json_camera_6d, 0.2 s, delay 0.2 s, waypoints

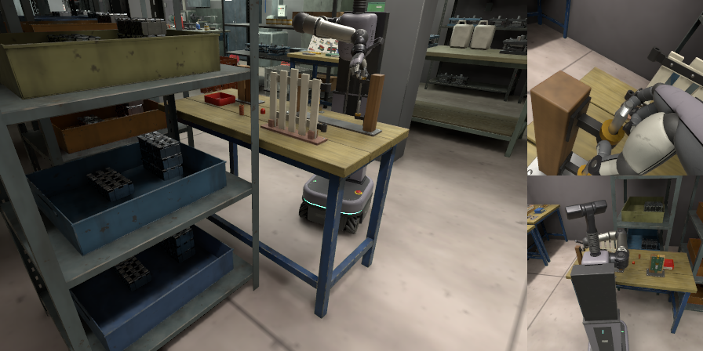R 416 -400 1333, 33 94 13, -69 33 -65, 20, tips 14 17 91, 14 61 92, 6 37 62, -9 34 55. Base. Camera 1273, 1 -89 -46
{"arm": {"position": [0.416, -0.400, 1.333], "rotation": [0.649, -0.129, -0.750, -0.685, 0.329, -0.650], "gripper": 0.020, "thumb": [0.014, 0.017, 0.091], "index": [0.014, 0.061, 0.092], "middle": [0.006, 0.037, 0.062], "ring": [-0.009, 0.034, 0.055]}, "base": [0.000, 0.000, 0.000]}

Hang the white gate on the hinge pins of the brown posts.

{"arm": {"position": [0.397, -0.424, 1.342], "rotation": [0.644, -0.136, -0.753, -0.687, 0.330, -0.647], "gripper": 0.020, "thumb": [0.014, 0.016, 0.091], "index": [0.014, 0.062, 0.092], "middle": [0.006, 0.037, 0.062], "ring": [-0.009, 0.034, 0.055]}, "base": [0.000, 0.000, 0.000]}
